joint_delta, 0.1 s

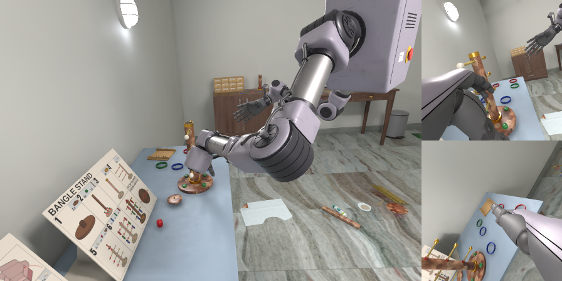R joints 21 8 91 61 -75 48, 586 -123 1039, -10 97 -24, 90 -1 -44, 28, tips 56 104 74, 30 140 101, 5 154 102, -20 144 98, -44 123 85. L joints -24 55 112 103 -25 -37, 411 329 959, 24 -50 -83, -85 31 -43, 82, tips 15 2 125, 25 -95 126, 5 -95 125, -11 -40 66, -27 -38 60. Torso joints 564. Base. Camera -222 866 1380, 70 -62 -36, -68 -73 -7

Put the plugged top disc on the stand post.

R500500500500500500499i500503496m500500500r500499500l500501499 L544484431439425498499t500500500i500500500m500500500r500500500l500500500 B500500500
